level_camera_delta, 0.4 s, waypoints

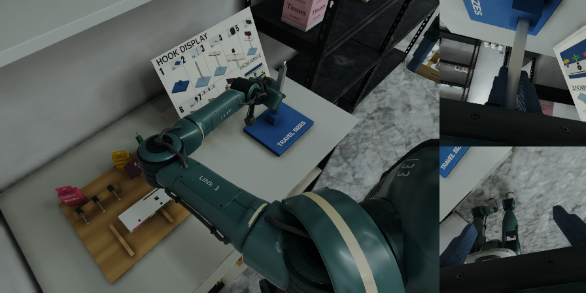R 467 380 500, 0 100 0, 96 0 28, 110. L 172 614 642, 57 60 56, -70 0 71, 16. Base. Camera 756, -2 81 58, 100 2 0

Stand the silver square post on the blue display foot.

R500500500 L500511499500500500484 B500500500
